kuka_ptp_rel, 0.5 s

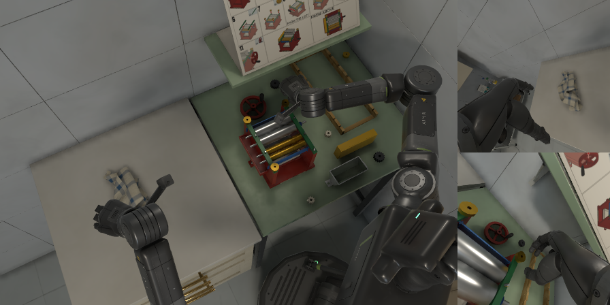R joints 62 80 -66 119 37 -88 69, 420 -472 168, -3 -28 -96, 83 -55 13, 33, tips 15 23 124, 24 71 125, 6 70 125, -10 40 66, -22 39 59. L joints 89 22 -47 75 49 -102 36, 596 151 387, 0 0 -100, -100 0 0, 96, tips 15 12 123, 21 -106 124, 4 -106 125, -13 -107 122, -28 -104 102. Torso joints 380. Base. Camera 241 254 1329, 22 -36 -91, -89 -45 -3

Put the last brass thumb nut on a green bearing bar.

R: PTP_REL {A1 -6.81, A2 8.05, A3 -2.04, A4 -14.37, A5 -3.39, A6 16.93, A7 -3.44}
R: GRIP(32.4)
